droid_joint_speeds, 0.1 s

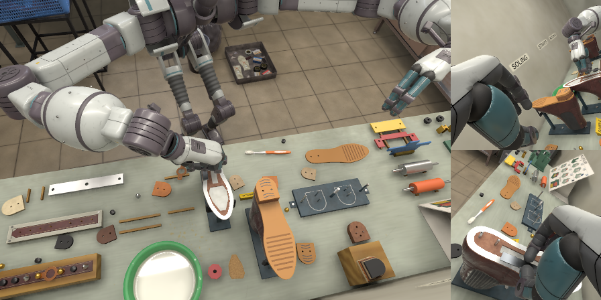R joints 141 68 -90 107 115 -67 -27, 691 -272 209, 2 -1 -100, 41 91 0, 0, tips 25 43 133, 28 70 134, 9 55 84. L joints 136 52 -78 77 145 -65 -52, 829 205 383, 11 -52 -84, -20 82 -54, 31, tips 22 -32 153, 30 -83 155, 6 -83 155. Torso joints 279. Base. Camera 1012 -409 909, -43 27 -86, 48 88 3

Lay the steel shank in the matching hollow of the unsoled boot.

[-0.04, -0.10, 0.01, 0.04, -0.08, 0.05, 0.10, 1.00, -0.003, 0.010, -0.004, 0.007, -0.016, -0.006, 0.000, 0.007, -0.017, 0.00, 0.00, 0.00, -0.02, 0.00, -0.01, 0.00, 0.74, 0.000, 0.000, 0.000, 0.000, 0.000, 0.000, 0.000, 0.000, 0.000, -0.003, 0.000, 0.000, 0.00]
